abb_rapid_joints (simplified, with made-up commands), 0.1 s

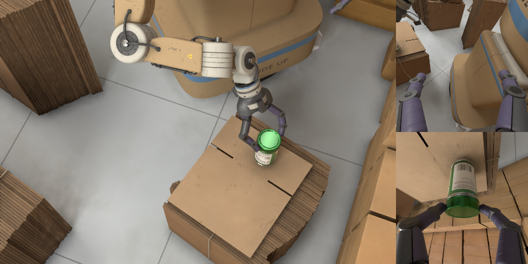R joints 73 28 -58 96 -63 -57 22, 587 -168 372, 59 11 -80, -17 99 1, 58, tips 0 -37 145, 0 38 146. L joints 70 50 -38 129 -74 25 169, 318 112 530, -27 -79 -55, -94 9 32, 126, tips 0 75 146, 0 -74 147. Torso joints 34. Camera 1026 -521 1619, -39 15 -91, 40 92 -2
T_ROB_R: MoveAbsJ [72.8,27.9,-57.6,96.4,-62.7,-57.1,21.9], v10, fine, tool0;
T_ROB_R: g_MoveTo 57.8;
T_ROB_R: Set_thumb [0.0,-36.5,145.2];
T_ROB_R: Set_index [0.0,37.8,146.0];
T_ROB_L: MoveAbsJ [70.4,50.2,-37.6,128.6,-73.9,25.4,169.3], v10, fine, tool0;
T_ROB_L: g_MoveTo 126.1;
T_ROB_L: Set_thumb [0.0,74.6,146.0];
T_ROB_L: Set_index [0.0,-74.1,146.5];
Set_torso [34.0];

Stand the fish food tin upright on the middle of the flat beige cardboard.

T_ROB_R: MoveAbsJ [73.7,30.5,-55.7,96.1,-64.1,-54.9,21.8], v150, fine, tool0;
T_ROB_R: g_MoveTo 42.8;
T_ROB_R: Set_thumb [0.0,-2.8,134.4];
T_ROB_R: Set_index [0.0,-10.2,127.2];
T_ROB_L: MoveAbsJ [70.3,50.3,-37.6,128.6,-73.8,25.4,169.2], v10, fine, tool0;
